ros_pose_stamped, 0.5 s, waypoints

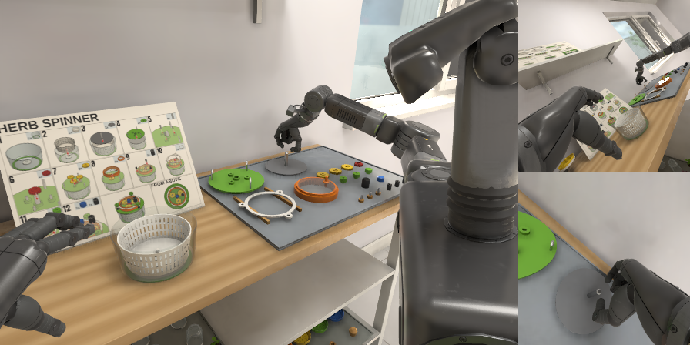R 452 -682 70, 0 0 -100, 87 -49 0, 20, tips 17 22 107, 17 71 108, 6 44 74, -10 40 66, -21 39 60. L 503 156 181, 15 -75 -64, -12 63 -76, 96, tips 15 12 123, 21 -106 124, 4 -106 125, -13 -107 122, -28 -104 102. Base. Camera 182 385 467, 30 -86 -40, -94 -34 2
right_pose: {position: {x: 0.4516, y: -0.6818, z: 0.0701}, orientation: {x: -0.862, y: -0.506, z: 0.002, w: 0.000}}
right_gripper: {position: 0.0203}
right_thumb: {thumb_x: 0.0170, thumb_y: 0.0222, thumb_z: 0.1067}
right_index: {index_x: 0.0168, index_y: 0.0713, index_z: 0.1077}
right_middle: {middle_x: 0.0065, middle_y: 0.0437, middle_z: 0.0737}
right_ring: {ring_x: -0.0098, ring_y: 0.0399, ring_z: 0.0659}
right_little: {little_x: -0.0210, little_y: 0.0389, little_z: 0.0597}
left_pose: {position: {x: 0.5031, y: 0.1562, z: 0.1812}, orientation: {x: -0.085, y: 0.903, z: -0.420, w: 0.041}}
left_gripper: {position: 0.0960}
left_thumb: {thumb_x: 0.0151, thumb_y: 0.0120, thumb_z: 0.1231}
left_index: {index_x: 0.0211, index_y: -0.1057, index_z: 0.1242}
left_middle: {middle_x: 0.0040, middle_y: -0.1062, middle_z: 0.1253}
left_ring: {ring_x: -0.0125, ring_y: -0.1069, ring_z: 0.1215}
left_little: {little_x: -0.0281, little_y: -0.1044, little_z: 0.1022}
base: {forward: 0.0000, left: 0.0000, turn_left: 0.000}

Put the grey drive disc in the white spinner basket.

right_pose: {position: {x: 0.4513, y: -0.6801, z: 0.0682}, orientation: {x: -0.863, y: -0.506, z: 0.002, w: 0.000}}
right_gripper: {position: 0.0202}
right_thumb: {thumb_x: 0.0165, thumb_y: 0.0223, thumb_z: 0.1060}
right_index: {index_x: 0.0168, index_y: 0.0711, index_z: 0.1078}
right_middle: {middle_x: 0.0065, middle_y: 0.0437, middle_z: 0.0738}
right_ring: {ring_x: -0.0100, ring_y: 0.0399, ring_z: 0.0651}
right_little: {little_x: -0.0215, little_y: 0.0392, little_z: 0.0591}
left_pose: {position: {x: 0.5030, y: 0.1562, z: 0.1812}, orientation: {x: -0.085, y: 0.903, z: -0.420, w: 0.041}}
base: {forward: 0.0001, left: 0.0000, turn_left: 0.000}
